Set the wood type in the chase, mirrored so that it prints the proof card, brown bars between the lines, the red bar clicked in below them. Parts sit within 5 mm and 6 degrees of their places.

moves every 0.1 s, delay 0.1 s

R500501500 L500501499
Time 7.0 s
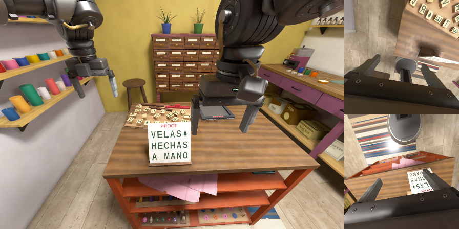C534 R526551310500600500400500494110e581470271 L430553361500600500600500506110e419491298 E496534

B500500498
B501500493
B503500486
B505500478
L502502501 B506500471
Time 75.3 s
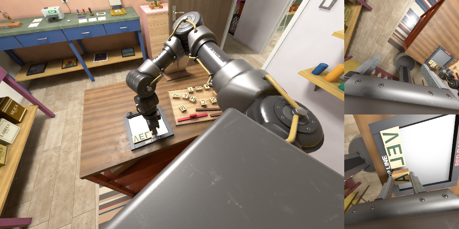C552 R472645339500600500462500592043e510547375 L360547295500600501573500568110e392487244 E457553

R499510500
R498512500
R498512501e497501499
R497511499e498501500
R496509497e497504499
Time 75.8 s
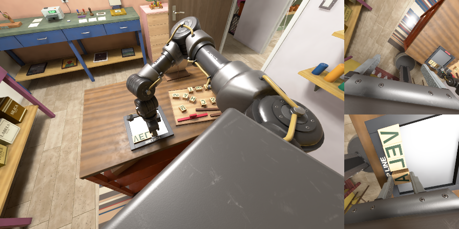C552 R472649339500600500462500592043e509550375 L360547295500600501573500568110e392487244 E457553

R497508497e496503499
R498506499e498499499
R498504500
R498504500
hold
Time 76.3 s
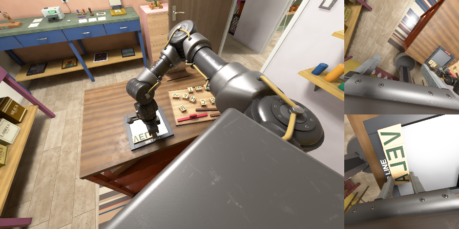C552 R471651338500600501462500592043e507551374 L360547295500600501573500568110e392487244 E457553

hold
R499503501499500500510
R499502501499500500507
hold
hold
R499497502
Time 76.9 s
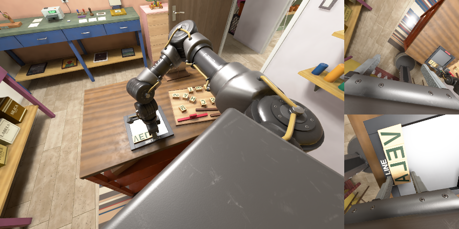C552 R471652338500600500462500592050e508552375 L360547295500600501573500568110e392487244 E457553

R499491502
R501482503
R504477504
R512481509
R521489515500501500500
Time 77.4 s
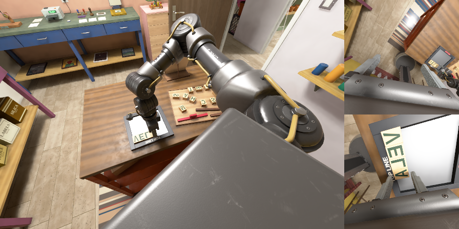C552 R474642340500600500462500592050e512545376 L360547295500600501573500568110e392487244 E457553

R532496523
R540500529500501500500e554493509
R545502531500502499500e560493507
R546502532
R546502532500502500500
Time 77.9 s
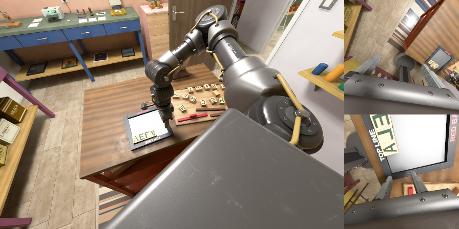C552 R492641351500600500464500593050e539543379 L360547295500600501573500568110e392487244 E457553

R546502532
R546502532500502499500
R547502533
R547502533500502500500e565502480
R547502532
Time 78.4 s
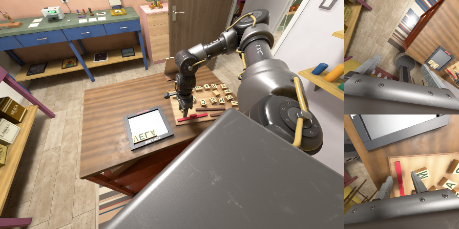C552 R519641369500600500467500594050e571545374 L360547295500600501573500568110e392487244 E457553

R546502532500502500500
R546503532500502499500
R546505533
R546506532500501499500
R546507532500502499500
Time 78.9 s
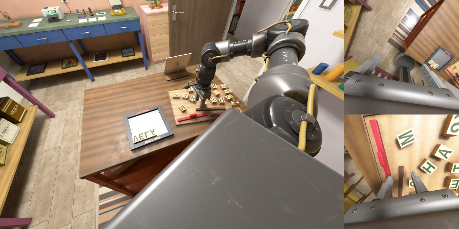C552 R542641384500600500469500595050e591549364 L360546295500600501573500568110e393486244 E457553

R544507531
R538507527501502500500
R531506522
R520504515
R510503509500500499500
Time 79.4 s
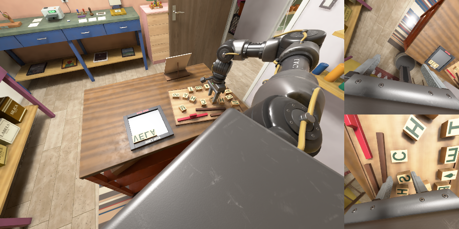C552 R562644397499600500472500596050e598552359 L360546295500600501573500568110e392486244 E457553

hold
R500502502
hold
hold
hold
R499504501
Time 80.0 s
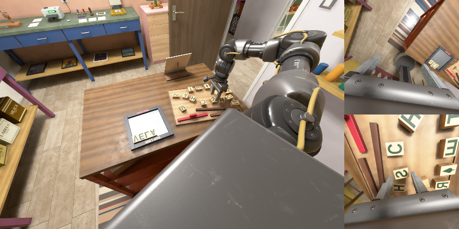C552 R564644398500600500472500596050e598552359 L360546295500600501573500568110e393486244 E457553

R499508501
R499514501
R499518501
R499516501
R500511501500500500487
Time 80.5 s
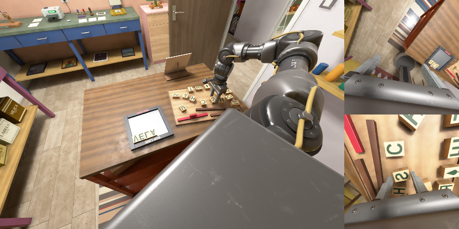C552 R564649398500600500472500596050e596553360 L360546295500600501573500568110e393486244 E457553

hold
R499502501
hold
hold
R499502502500500500492
R500501502
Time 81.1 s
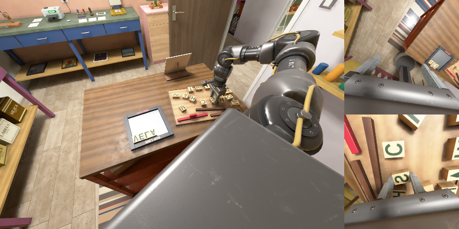C552 R564651398500600500472500596043e596553361 L360547295500600501573500568110e393486244 E457553

R500497501
R499492501
R499482500
R497473500
R492472496
